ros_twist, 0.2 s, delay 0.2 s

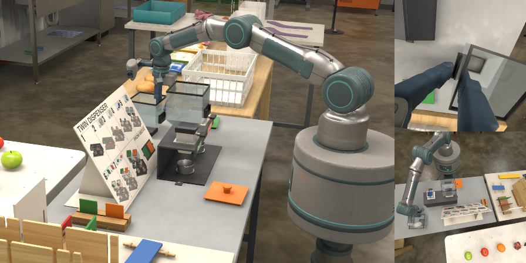R 758 -201 116, 0 0 -100, 100 8 0, 16. Base. Camera -145 1697 888, 34 -86 -38, -92 -38 4

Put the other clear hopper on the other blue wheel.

twist: {linear: {x: 0.000, y: 0.000, z: 0.000}, angular: {x: 0.00, y: 0.00, z: 0.00}}
gripper: {position: 0.000}
cmd_vel: {linear: {x: 0.000, y: 0.000}, angular: {z: 0.00}}
